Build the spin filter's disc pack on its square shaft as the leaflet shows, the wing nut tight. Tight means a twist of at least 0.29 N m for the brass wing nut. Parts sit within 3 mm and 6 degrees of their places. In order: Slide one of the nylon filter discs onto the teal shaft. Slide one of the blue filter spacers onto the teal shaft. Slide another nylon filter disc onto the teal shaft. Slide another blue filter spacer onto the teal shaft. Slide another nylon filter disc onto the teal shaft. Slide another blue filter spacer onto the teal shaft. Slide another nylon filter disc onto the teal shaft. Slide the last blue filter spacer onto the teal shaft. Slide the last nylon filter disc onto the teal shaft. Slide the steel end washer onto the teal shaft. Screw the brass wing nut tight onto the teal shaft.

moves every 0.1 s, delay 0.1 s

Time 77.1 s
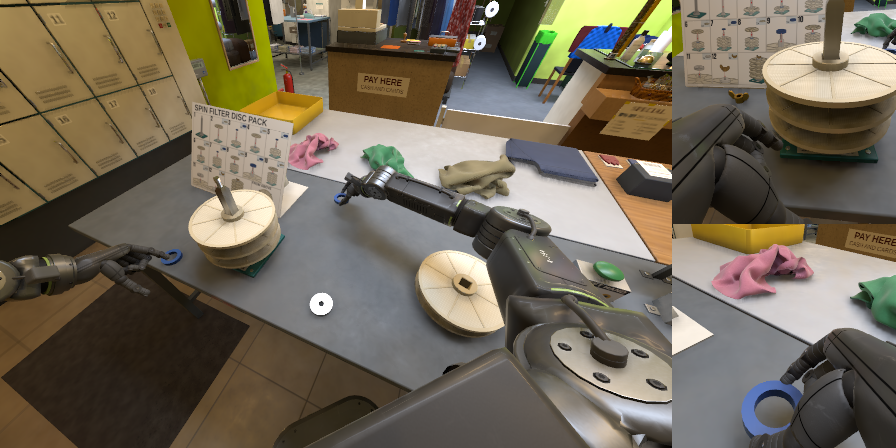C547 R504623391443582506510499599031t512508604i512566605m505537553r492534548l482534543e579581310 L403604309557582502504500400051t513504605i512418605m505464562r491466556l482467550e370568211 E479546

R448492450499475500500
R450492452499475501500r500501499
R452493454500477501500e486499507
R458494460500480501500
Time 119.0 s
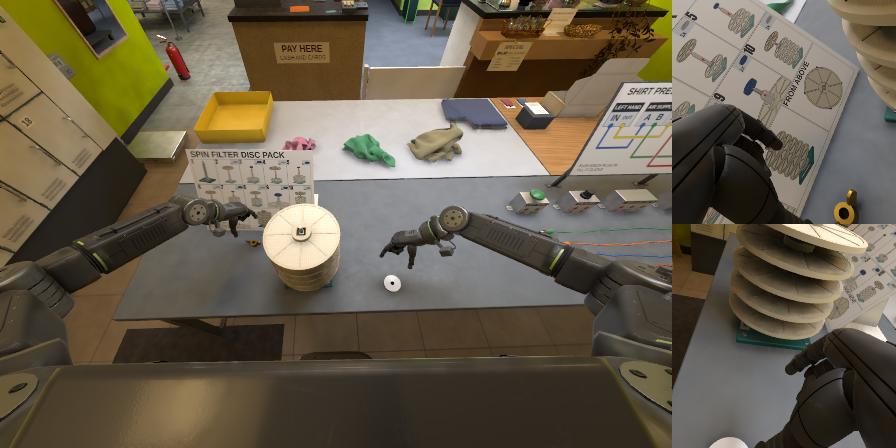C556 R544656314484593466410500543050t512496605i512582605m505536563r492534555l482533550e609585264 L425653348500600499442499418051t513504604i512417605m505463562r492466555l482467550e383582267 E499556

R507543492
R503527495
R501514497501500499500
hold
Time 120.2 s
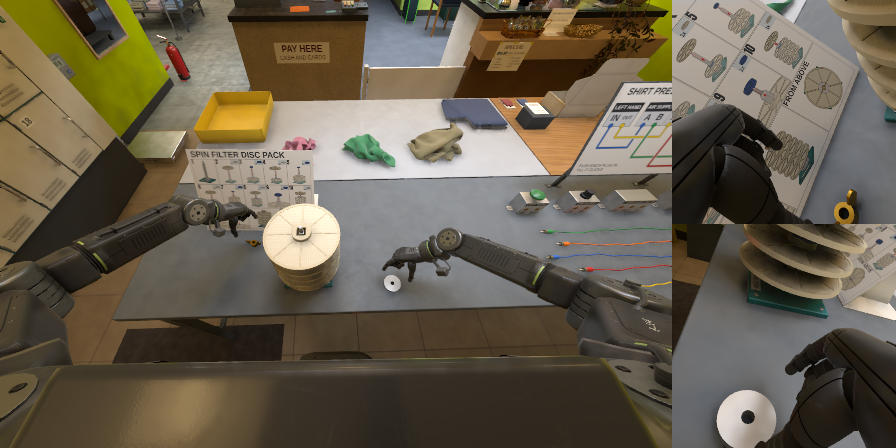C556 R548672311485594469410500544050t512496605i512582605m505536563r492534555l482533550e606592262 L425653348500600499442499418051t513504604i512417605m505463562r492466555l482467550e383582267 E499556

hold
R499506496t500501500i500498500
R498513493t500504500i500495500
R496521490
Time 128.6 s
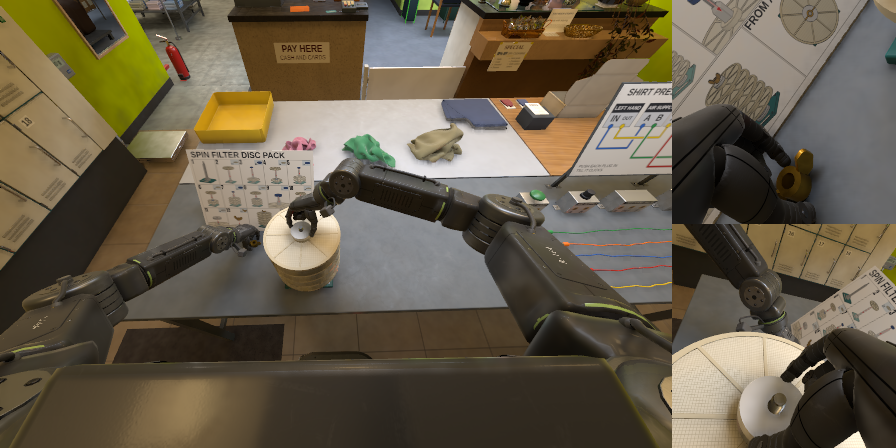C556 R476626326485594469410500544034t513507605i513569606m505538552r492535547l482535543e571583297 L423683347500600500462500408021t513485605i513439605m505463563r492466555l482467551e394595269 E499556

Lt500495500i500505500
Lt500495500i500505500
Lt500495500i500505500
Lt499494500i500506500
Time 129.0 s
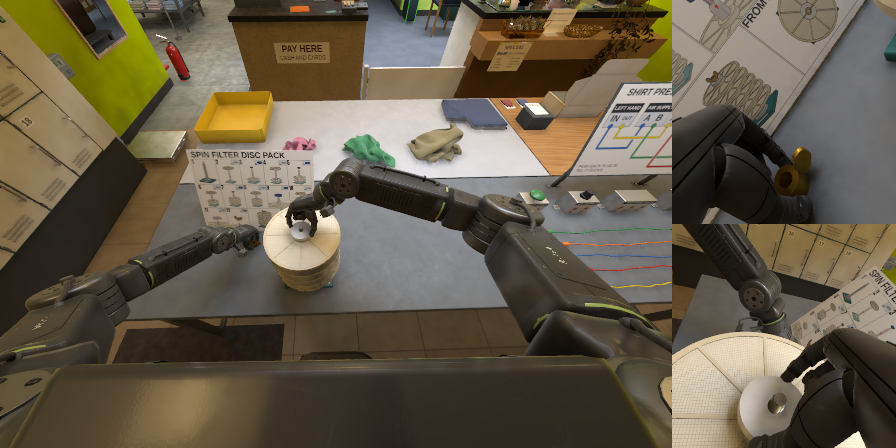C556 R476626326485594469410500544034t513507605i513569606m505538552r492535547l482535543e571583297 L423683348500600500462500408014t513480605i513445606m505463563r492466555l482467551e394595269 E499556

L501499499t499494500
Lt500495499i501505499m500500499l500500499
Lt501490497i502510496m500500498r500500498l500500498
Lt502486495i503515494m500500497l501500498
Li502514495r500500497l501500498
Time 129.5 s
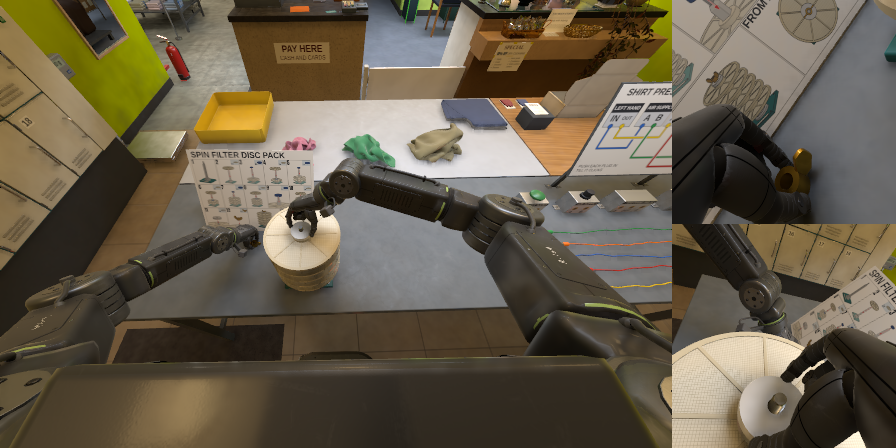C556 R476626326485594469410500544034t513507605i513569606m505538552r492535547l482535543e570583297 L423683348500600500462500408010t513478605i513447606m505463562r492466555l482467550e394595269 E499556

Rt500506500i500493499 L501493499t502484496i502514496m500500497l501499498
R502500499t500501500i500500501 L502484498r500500498
R502499499t500499500i500501500 L504471497500499500500t501485496m500500497r500500498l500500498
Rt500498500i500502500 L508458496
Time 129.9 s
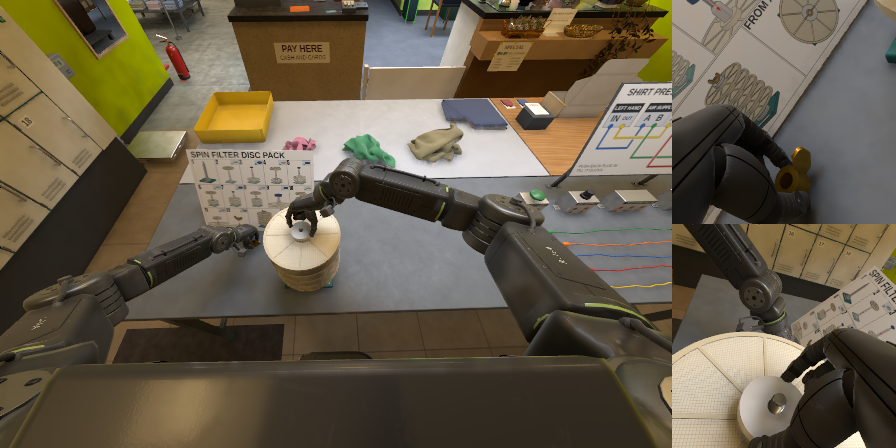C556 R476626326485594469410500544035t512506605i513570606m505538552r492535547l482535543e571583297 L423682348500600500462500408009t513477605i514447606m505463559r492466552l483466547e394595268 E499556

R503495502t500498500i500502500 L513447494500497500500i502515494m500500497r500500498l500500498
R506489508t500497500i500503500 L518439493500496500500
R512481518499503501500t500492500i500509500m500499504r500500502l500499502 L522434491500495500500m500500498r500500498l500499498
R520473527497508502500i500509500m500500505r500499503l501498503 L525432490500495500500m500500498r500499498
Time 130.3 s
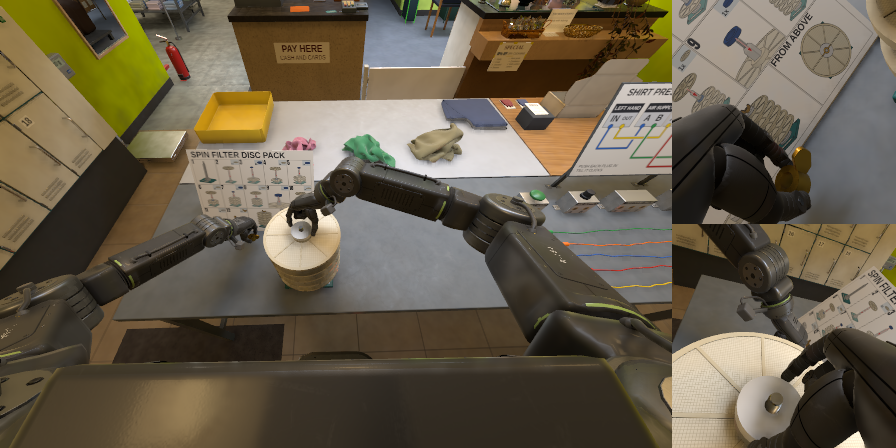C556 R476625327485594469410500544039t512504605i513573606m505538552r492535547l482535543e571583297 L426667346500600500464500407009t513477605i514448606m505463555r492466550l482467545e387590265 E499556

R530466532495513504500m500500505r500499506l500499503 L526431489500495500500e486478498
R541461533494517505500m500500505r500499505 L526431489499495500500
R549459530494519506500m500499504r500500503l500500501 L526431489499495500500i501514495m500499499r499499499l500499499
R556459526493520506500m500499504r500500502l500500501 L526432488499495500500
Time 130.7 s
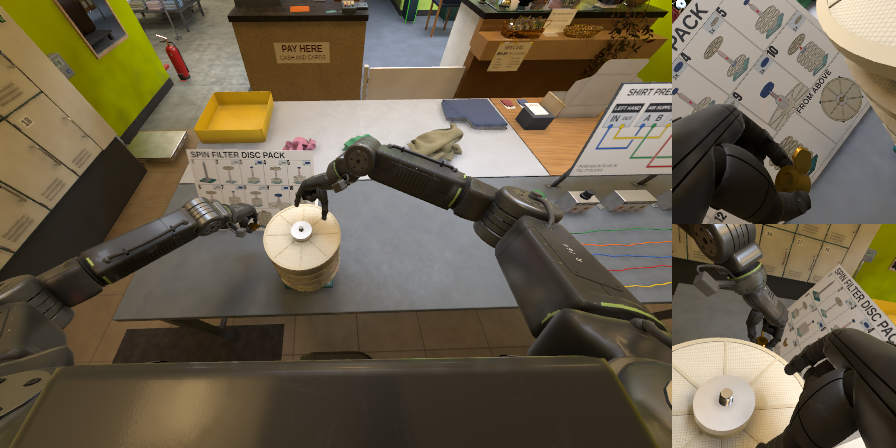C556 R484615336478592467416499554050t512497604i513582606m505538558r492534552l482534546e576579297 L434646343500600501470501405009t513477605i514448605m505463554r492465548l482466544e382584263 E499556

R559459522493521507500r500500502l500500501 L528433488499495499500
R560459521492521507500l500500501e541482483 L529434487499495499500
R559461519493520506500l500500501 L536442485500495500500
R556463518493518506500l500500501 L547457480500495500500e514497527
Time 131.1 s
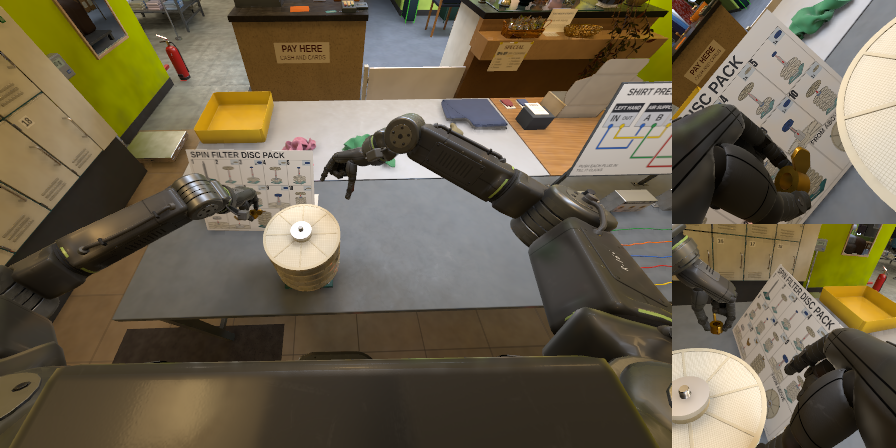C556 R501602344464587467430498572050t512497604i513582606m505537562r492534555l482534547e589574292 L441625340500600500475500403010t513477605i513448605m505462553r491465547l482465543e381579265 E499556

R549468516494515505500l500500501 L557474477499495500500e521498536
R540473513496511504500l501499502 L563488474499495500500e527494543
R528481509497507502500 L563497474499495500500e530484548
R516489504 L559502476500496500500e531471550
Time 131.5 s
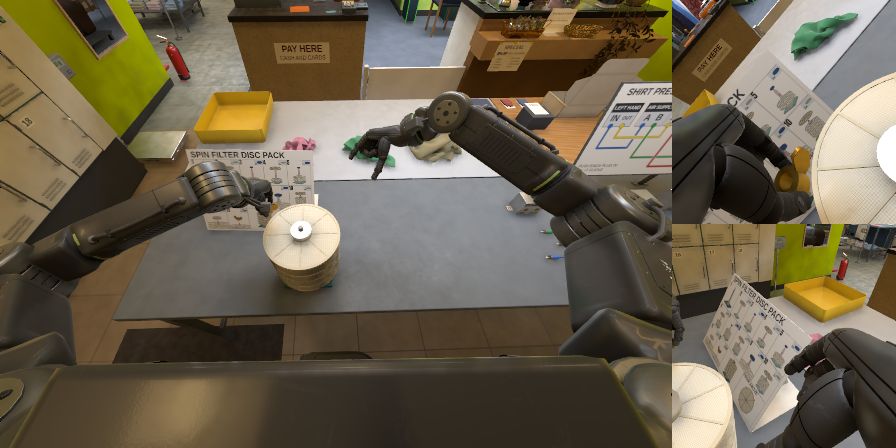C556 R517591349453583469444500583050t512497604i513582606m505537562r492534555l482533548e598569287 L457614334500600500481500402010t513477605i513448605m505462553r491465547l482465543e386577274 E499556

Rl500500501 L547507480500497500500e529467544
R502498499 L532512485e523473532
L518513490e517482520
L508509494499499500500
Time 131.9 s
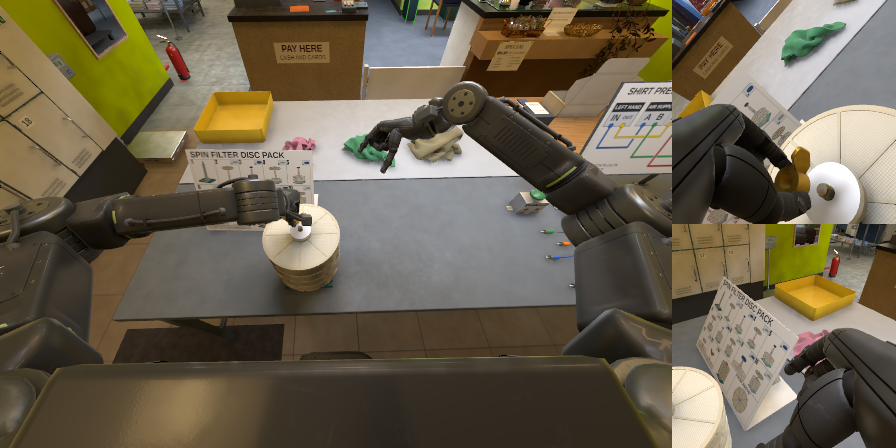C556 R521589350451582469447500585050t512497604i513582606m505537562r492534555l482533550e599568286 L473616327500600501485501401010t513477605i513448605m505462553r491465547l482465543e395569288 E499556

hold
hold
hold
hold
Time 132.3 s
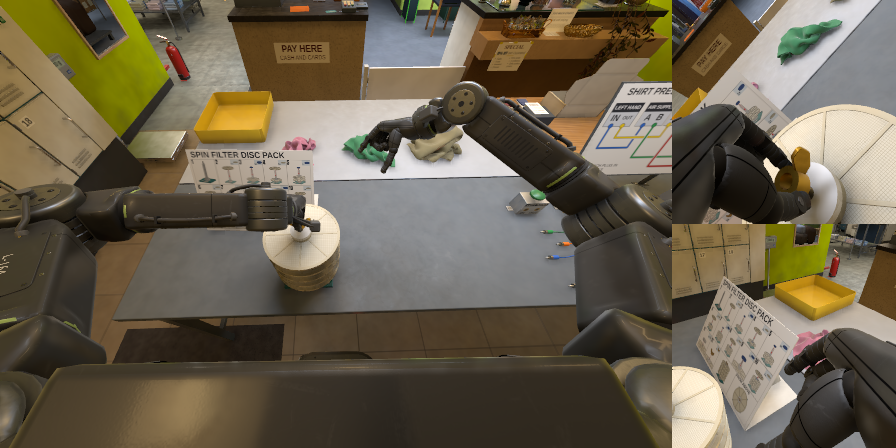C556 R521589350451582469447500585050t512497604i513582606m505537562r492534555l482533550e600568286 L476618326500600500486500401010t513477605i513448605m505462553r491465547l482465543e397567290 E499556

hold
hold
R498499499
L499499499
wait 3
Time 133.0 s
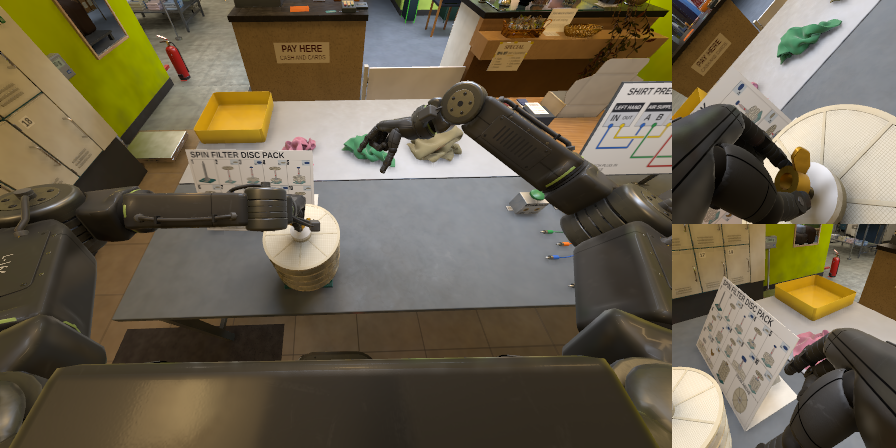C556 R520589350451582469447500585050t512497604i513582606m505537562r492534555l482533550e599568286 L476618326500600500486500401010t513477605i513448605m505462553r491465547l482465543e397567290 E499556

R500499498
L499500498
L498501498e498496500
L498502498e499494501
L498503499e499491502
L499503499e501491503
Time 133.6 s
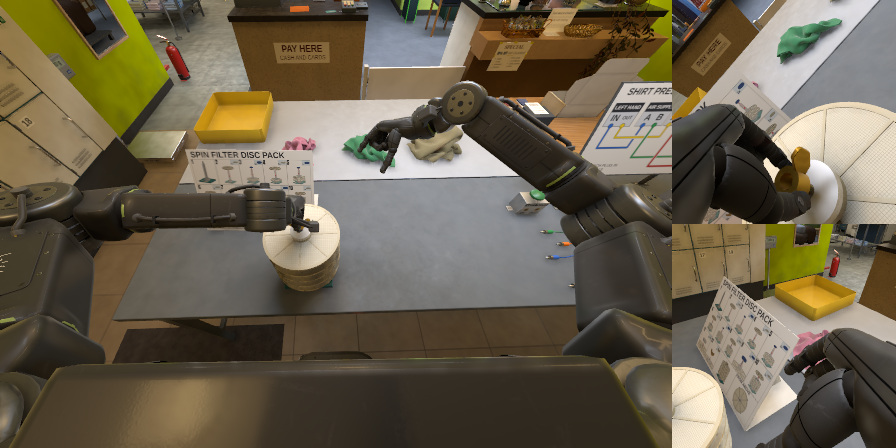C556 R520589350451582469447500585050t512497604i513582606m505537562r492534555l482533550e600568286 L475619325500600500486500401010t513477605i513448605m505462553r491465547l482465543e397566290 E499556

L500504499e501493503
L500504499e502494503
L500504499e502498502
L500503499
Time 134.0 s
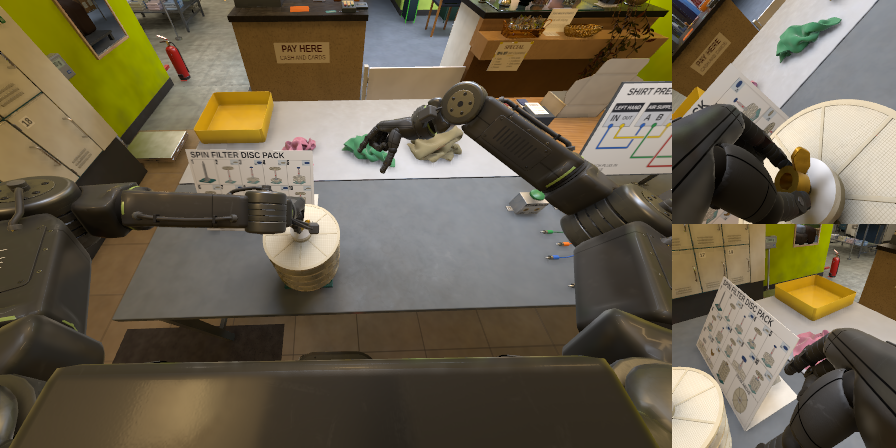C556 R520589350451582469447500585050t512497604i513582606m505537562r492534555l482533550e600568286 L475620325500600500486500401010t513477605i513448605m505462553r491465547l482465543e397564291 E499556

L500502499500502500500
L500501498501508500500
L499501498501515500500
L500500498500521500500
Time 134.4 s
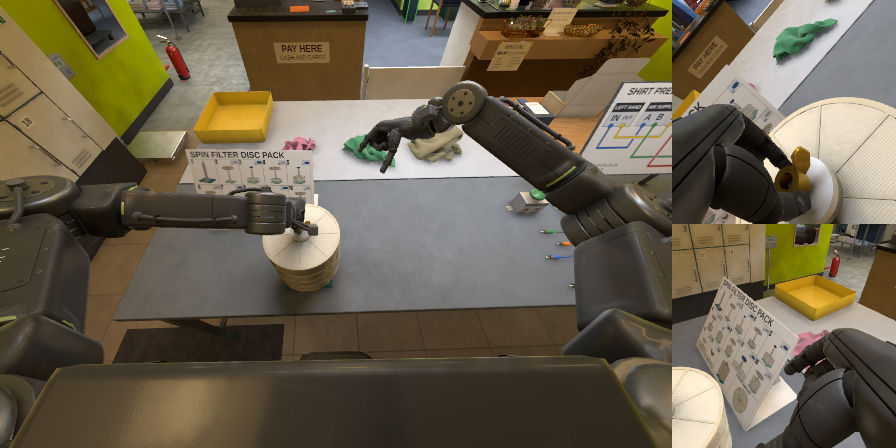C556 R520589350451582469447500585050t512497604i513582606m505537562r492534555l482533550e599568286 L475621325500600500482500402010t513477605i513448605m505462553r491465547l482465543e397563291 E499556

L500499499500524500500
L500499499500525499500
L500499499500524499500
L500499499500518499500
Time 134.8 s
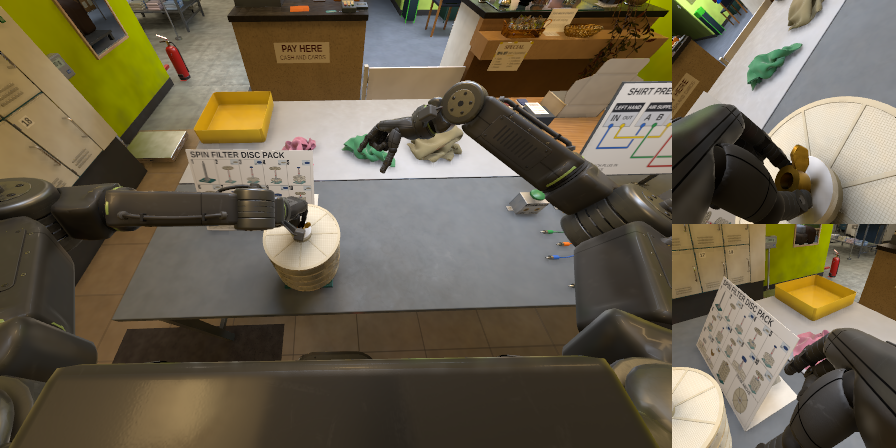C556 R520589350451582469447500585050t512497604i513582606m505537562r492534555l482533550e600568286 L475621325500600500457500410010t515477605i513448605m505462553r491465547l482465543e393562288 E499556

hold
hold
Lt497486496r500499499
hold
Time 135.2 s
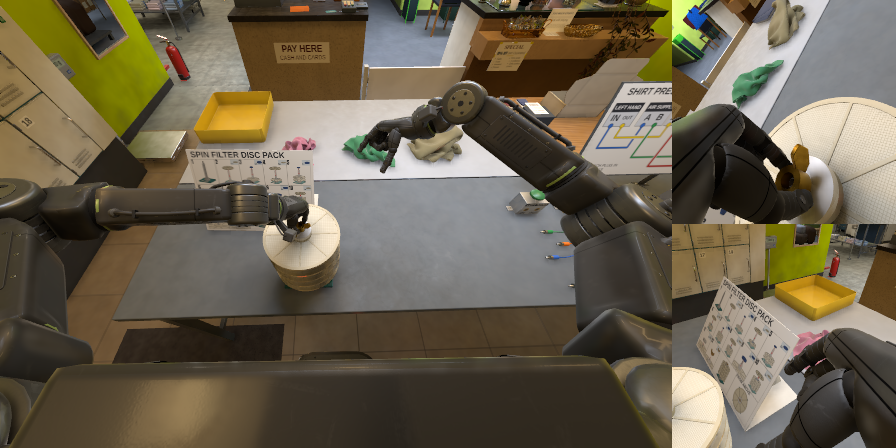C556 R520589350451582469447500585050t512497604i513582606m505537562r492534555l482533550e600568286 L475621326500600500447500415010t515477605i513448605m505462553r491465547l482465543e391560286 E499556

hold
L500499498t498493498i501507498
L499499497t501500500i500501500r500501500
L498498495t501501500i500499500
L496496493t500502500i500499500
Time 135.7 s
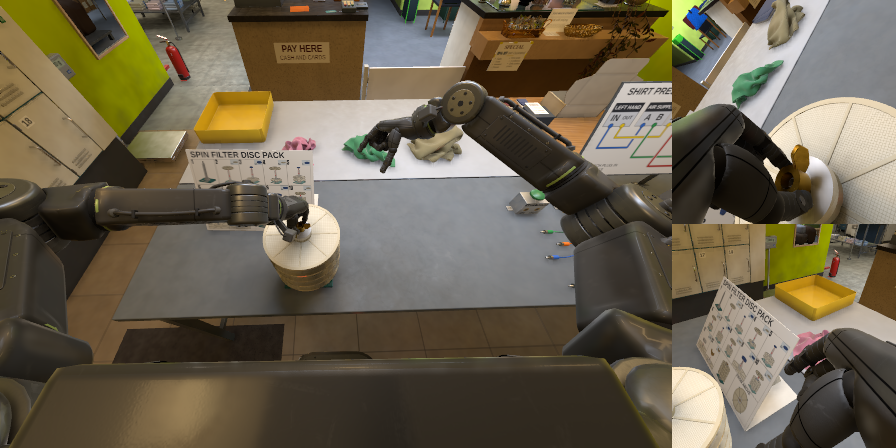C556 R520589350451582469447500585050t512497604i513582606m505537562r492534555l482533550e600568286 L475621325500600500447500415011t515478605i513447605m505462553r491464547l482465543e391560286 E499556

L495495490t500503500i500499500
L494494487t500503500i501500499e495494495
L501495484t499508500i501495499m500501503r500501503l500501503
L507496480t498512500i501491498m500500505
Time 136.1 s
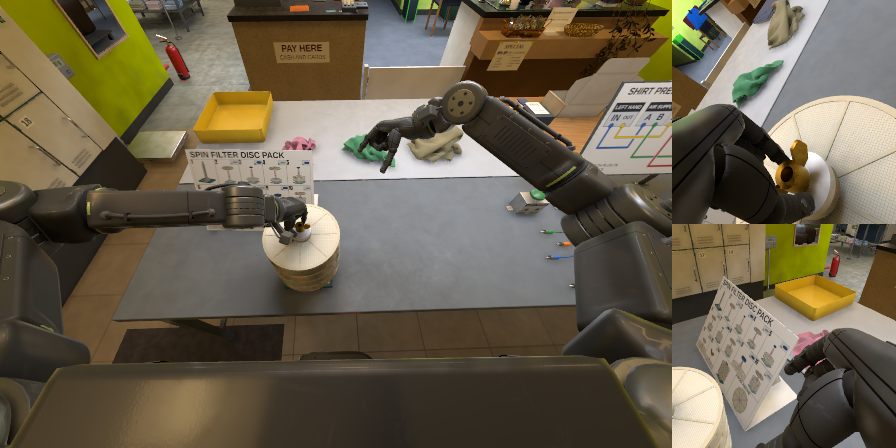C556 R520589350451582469447500585050t512497604i513582606m505537562r492534555l482533550e599568286 L474620323501600500447500415018t515480605i512438606m505462553r491465547l482465543e389560284 E499556

L508497476t498516500i501487498m500500505r500501506l501502505
L504499472i501487499m500500505
L495500473t499508500i501489499m500500504l500500502
L487500476m500501504r500500502l500500501
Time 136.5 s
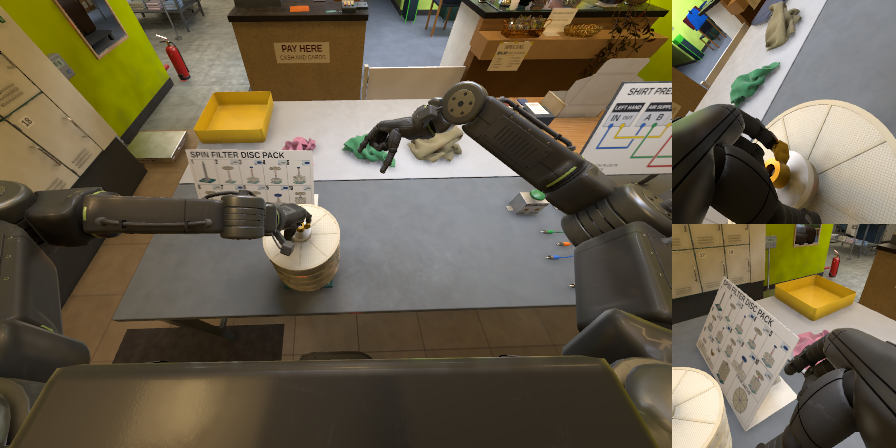C556 R520589350451582469447500585050t512497604i513582606m505537562r492534555l482533550e600568286 L475619317500600500447500415041t514495605i512420604m505463558r492466552l482467548e389560285 E499556

L479500483i501502501r500500502l500500501
L475500491i501505502
L473500501i500508502l500500501
L475500510i499509502r500500501
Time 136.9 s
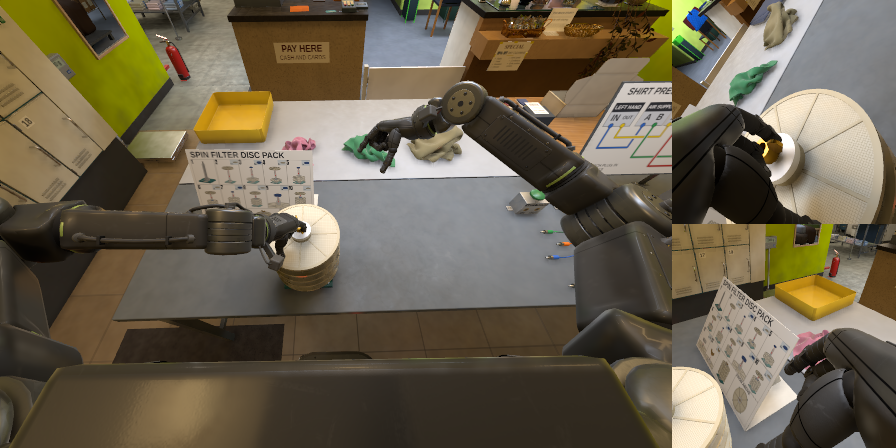C556 R520589350451582469447500585050t512497604i513582606m505537562r492534555l482533550e599568286 L470620311501600500447500415047t513499605i515414604m505464562r492466555l482467549e384560279 E499556

L481500519i499510501
L488500525i499509501
L498500527i497505500e508493512
L507500526e512496518
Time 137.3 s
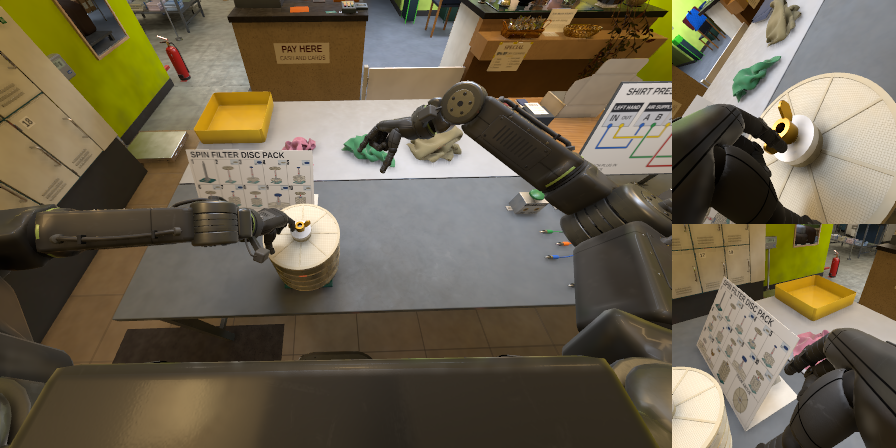C556 R520589351451582469447500585050t512497604i513582606m505537562r492534555l482533550e599568287 L464620316501600500446500416042t513498605i516425606m505464562r492466555l482467550e381558275 E499556

L517500520e518498524
L524500513i497496499
L527499502i498494499
L527499492i499493499
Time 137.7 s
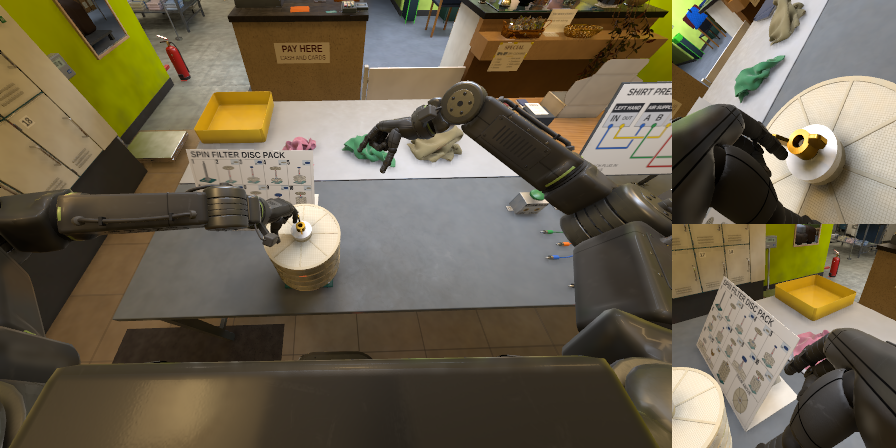C556 R521589351452582469447500585050t512497604i513582606m505537562r492534555l482533550e600568286 L468620323501600499447500415039t513498605i512430606m505464562r492466555l482467550e386558281 E499556

L522499482i500493500
L516500475i501495500
L506500472i502497500
L497500472
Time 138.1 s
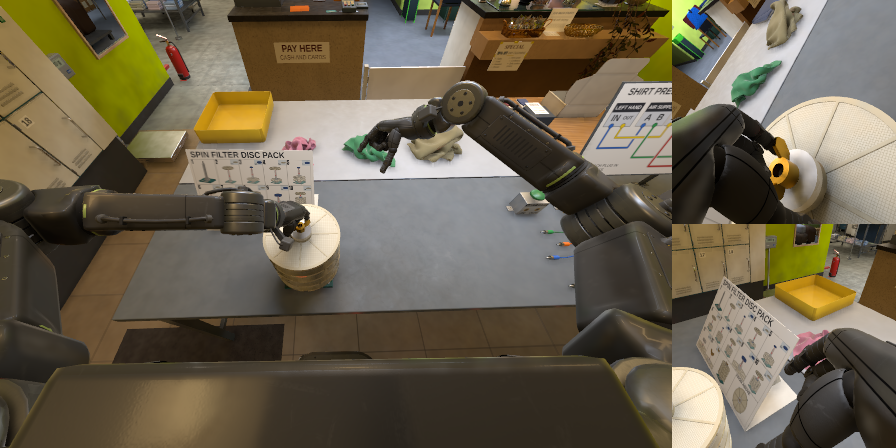C556 R520589350451582469447500585050t512497604i513582606m505537562r492534555l482533550e600568286 L475620319500600500447500415043t513498605i510421605m505464562r492466555l482467550e389559285 E499556

L487500476i503502501
L479500482i502504501
L474500491i502506501
L473500500i501508501
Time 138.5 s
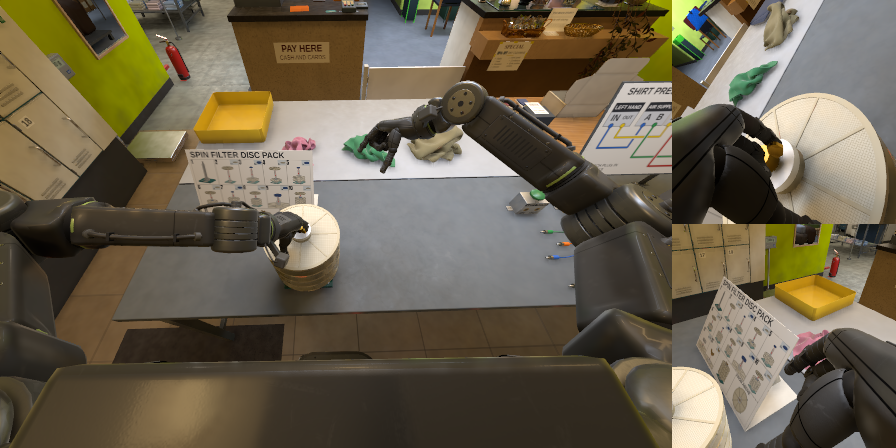C556 R520589350451582469447500585050t512497604i513582606m505537562r492534555l482533550e599568286 L472620312501600500447500415046t513499605i513417604m505464562r492466555l482467550e386561281 E499556

L475500510i500509501
L480500518i499508501e493492491
L489500525i499506501e501491503
L498500527i498503500
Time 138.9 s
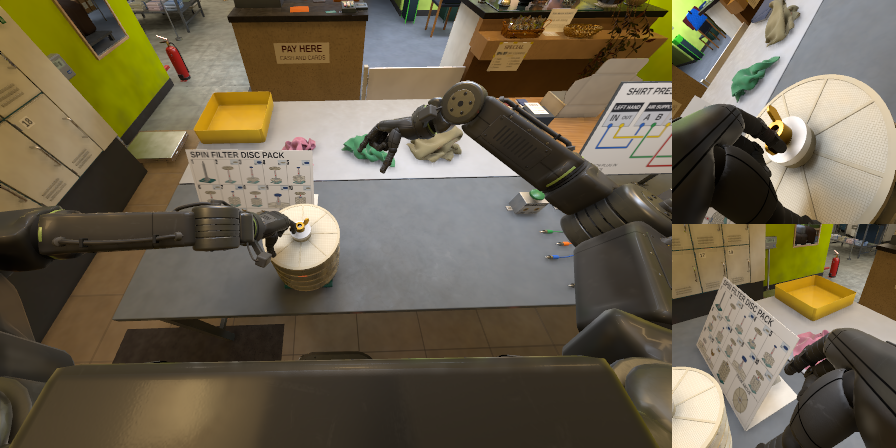C556 R520589351451582469447500585050t512497604i513582606m505537562r492534555l482533550e599568287 L465620314501600500446500416042t513499605i515425605m505464562r492466555l482467550e381559275 E499556

L509500526
L517500521i497497500
L524500512i498495500
L527499502i498493499
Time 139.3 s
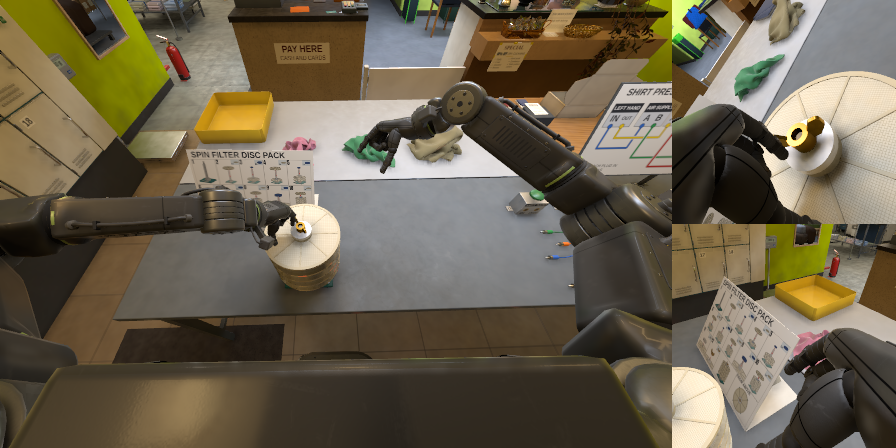C556 R521589351451582469447500585050t512497604i513582606m505537562r492534555l482533550e600568287 L466620322500600499446500416039t513498605i513431606m505464562r492466555l482467550e384558279 E499556

L526499491i499493499
L523499482i500493499
L515500476i501495499
L507500472i502497500
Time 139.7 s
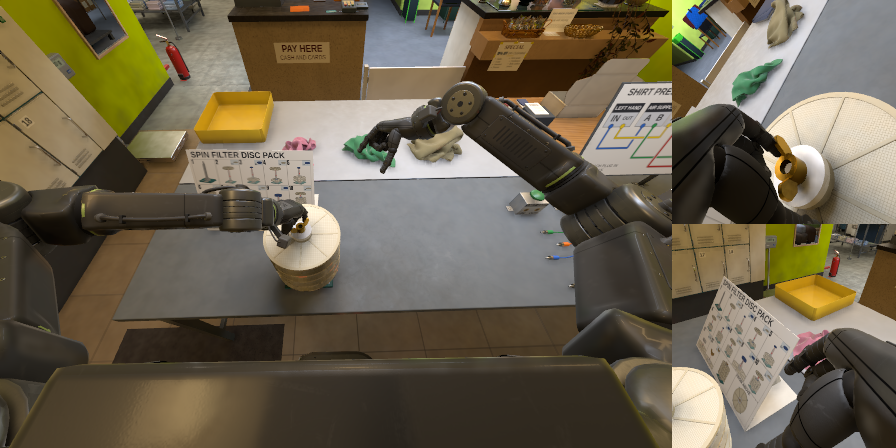C556 R520589350451582469447500585050t512497604i513582606m505537562r492534555l482533550e600568286 L474620321500600500447500415042t513498605i510423605m505464562r492466555l482467550e389559284 E499556

L496500472
L487500475i503502501
L479500482i503504501
L474500490i502506501e481493477
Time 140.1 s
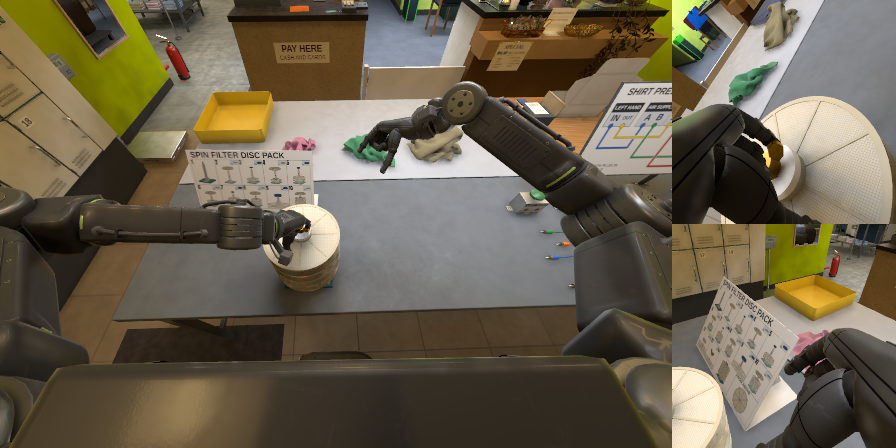C556 R520589350451582469447500585050t512497604i513582606m505537562r492534555l482533550e599568286 L474620313501600500447500415046t513499605i512417604m505464562r492466555l482467550e387561282 E499556

L473500500i501508501e483490479
L475500510i499509501
L481500519i499508501
L488500525i499506501
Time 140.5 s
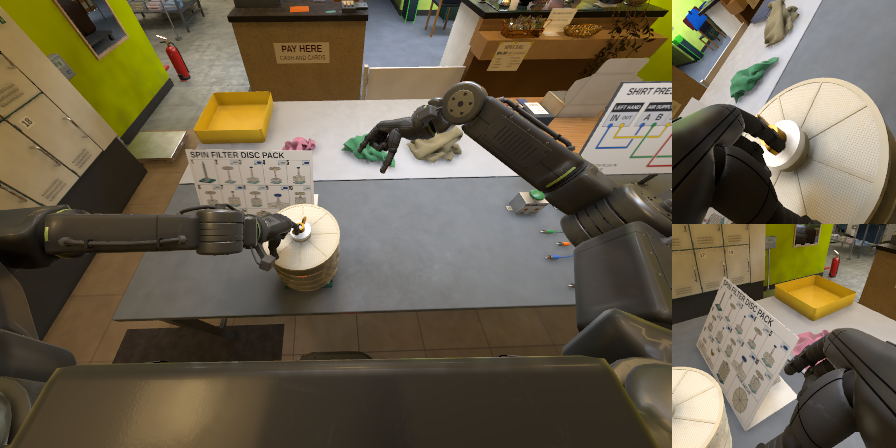C556 R520589350451582469447500585050t512497604i513582606m505537562r492534555l482533550e599568286 L467620312501600500446500416043t513499605i515422605m505464562r492466555l482467550e381559276 E499556

L498500527i498503500
L508500526i498500500
L518500520i498497499
L524500512i498494499
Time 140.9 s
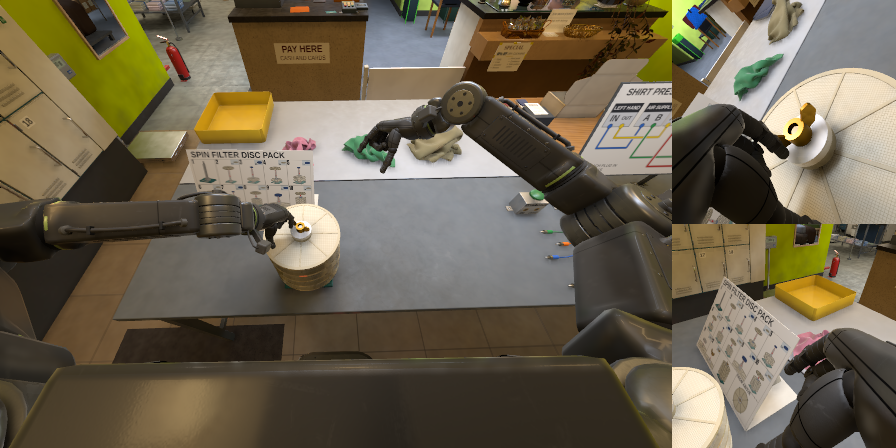C556 R520589351451582469447500585050t512497604i513582606m505537562r492534555l482533550e600568287 L465621320500600500446500416039t513498605i514430606m505464562r492466555l482467550e383558278 E499556

L527499502i498493499
L527499492i499492499
L522499482i500493499
L516499476e507504507
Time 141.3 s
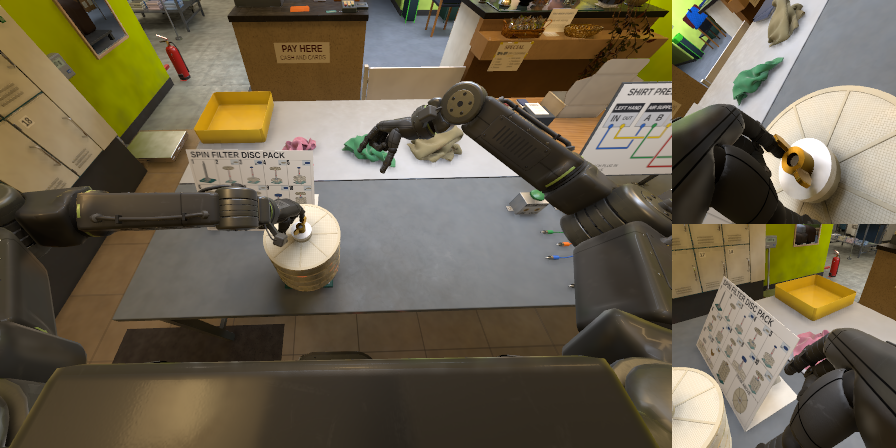C556 R521589350451582469447500585050t512497604i513582606m505537562r492534555l482533550e600568286 L472621322500600500447500415041t513498605i511426605m505464562r492466555l482467550e388559284 E499556

L506500472i501497500e499503499
L496500472i502500501e493501492
L486500475
L479500481i503505502
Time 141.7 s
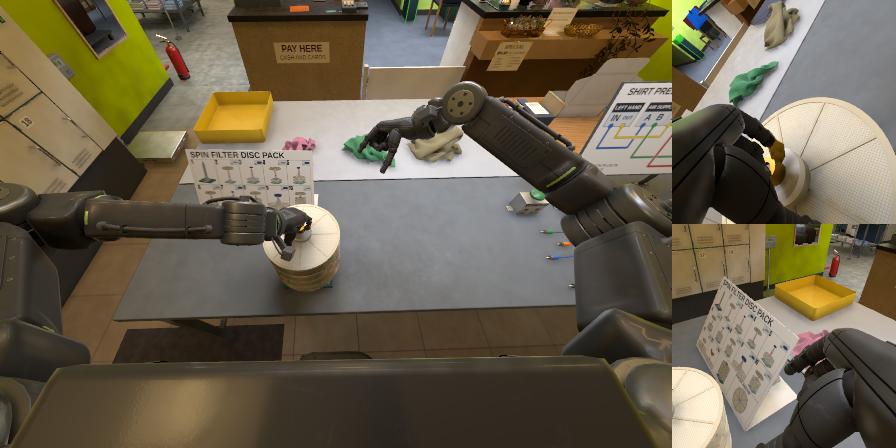C556 R520589350451582469447500585050t512497604i513582606m505537562r492534555l482533550e600568286 L475621315501600500447500415045t513499605i511417604m505464562r492466555l482467550e389560284 E499556

L475500491i502507502
L473500500i501509502
L476500510i500509501
L480500519i499509501
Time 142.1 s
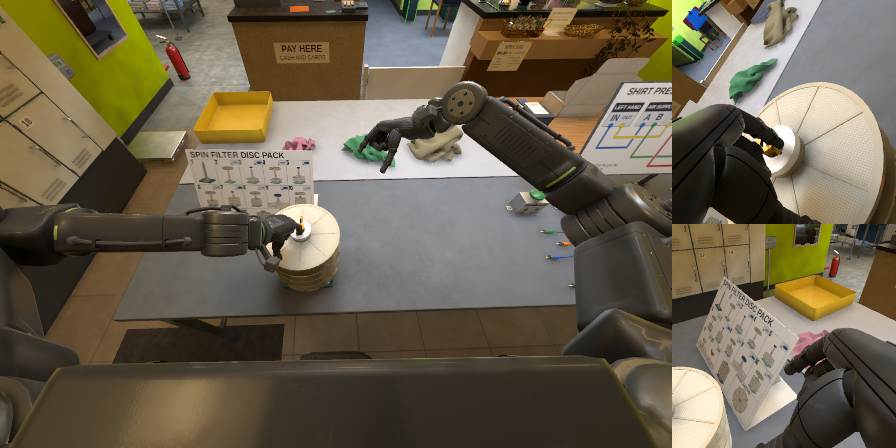C556 R520589350451582469447500585050t512497604i513582606m505537562r492534555l482533550e599568286 L468621312501600500446500416045t513499605i514419605m505464562r492466555l482467550e383560277 E499556

L489501525i499506500
L497501527i498503500
L508500525i498500499
L517499521i497497499e518500523
